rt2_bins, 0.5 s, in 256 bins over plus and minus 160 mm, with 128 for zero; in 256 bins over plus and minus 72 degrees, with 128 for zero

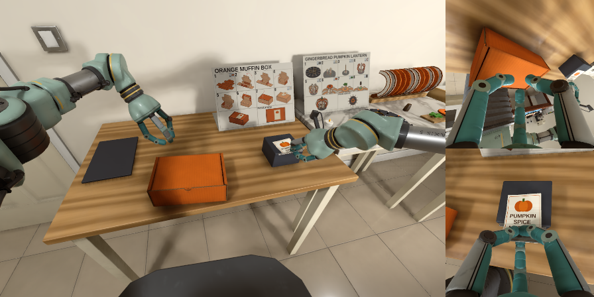R 563 -344 101, 62 23 -75, -21 -87 -44, 0, tips 0 -9 146, 7 1 145, -6 5 146. L 610 95 167, -21 -46 -86, 87 -49 5, 23, tips 0 20 147, 17 -10 146, -17 -10 146. Base. Head -8 40. Camera 110 -14 523, 76 -11 -64, -15 -99 0

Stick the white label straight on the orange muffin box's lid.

0 118 175 181 128 128 125 255 128 127 129 129 129 129 126 129 129 128 128 128 128 128 128 213 128 128 128 128 128 128 128 128 128 128 128 128 128 128
